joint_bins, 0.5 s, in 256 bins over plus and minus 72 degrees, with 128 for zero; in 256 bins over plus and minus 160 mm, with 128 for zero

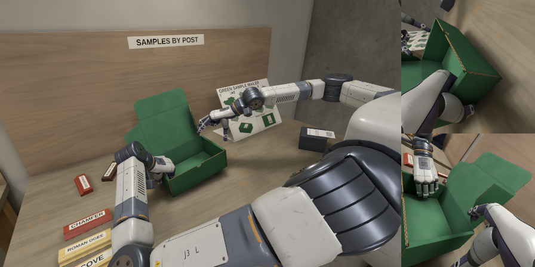R joints 92 28 -96 93 70 -33 26, 619 43 140, 21 23 -95, 59 75 31, 96, tips 15 -12 123, 25 107 124, 6 103 125, -10 40 66, -21 39 60. L joints 38 46 -26 87 85 -76 -80, 593 289 19, 37 0 -93, -2 100 -1, 4, tips 14 -36 124, 20 -54 123, 4 -54 124, -13 -54 121, -28 -55 109. Torso joints 667. Base. Camera -16 465 508, 78 -45 -43, -52 -86 -5

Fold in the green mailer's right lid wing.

126 116 130 120 104 114 161 255 128 128 128 128 127 128 128 131 128 128 128 128 128 128 128 128 128 128 128 128 128 128 0 128 128 128 128 128 128 128 128 128 128 128 128 128 128 128 128 128 128 128
